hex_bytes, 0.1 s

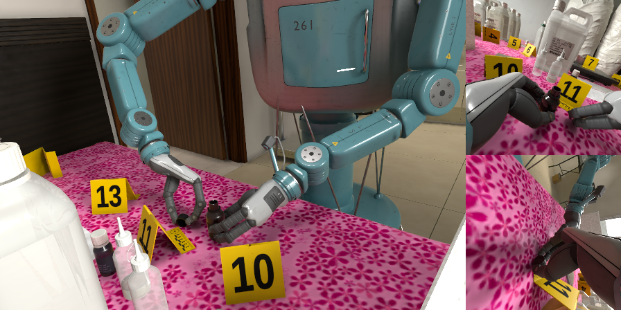R -140 344 559, -9 88 -46, 98 0 -19, 18, tips 16 31 123, 21 65 125, 4 64 125. L -58 334 510, -85 50 20, 23 0 97, 27, tips 15 -26 124, 20 -68 125, 4 -68 124. Camera 363, -3 35 93, 100 9 0

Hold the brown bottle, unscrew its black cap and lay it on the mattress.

800800800800800800F6D800800800800800800800800800800800800800800800E13800800800800800800800800800
